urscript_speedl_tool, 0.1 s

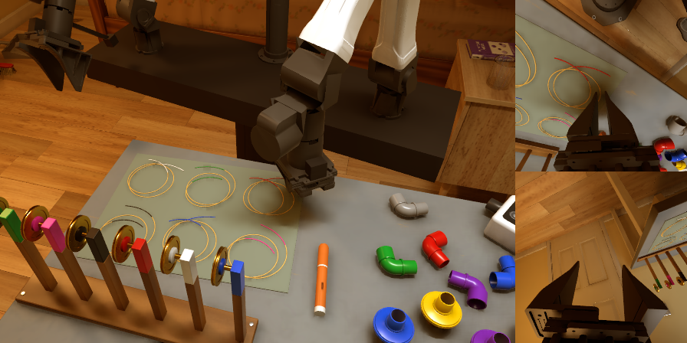R -401 515 791, -15 72 -68, 78 -34 -53, 75. L 65 578 556, 4 99 -10, 93 0 38, 13. Camera 1399, 0 70 72, 100 0 0

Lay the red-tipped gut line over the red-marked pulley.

speedl(in_tool([0.000, 0.000, 0.000, 0.00, 0.00, 0.00]), a=5) # right
rq_move(0) # right
speedl(in_tool([-0.001, 0.005, 0.033, -0.07, -0.01, 0.01]), a=5) # left
rq_move(211) # left
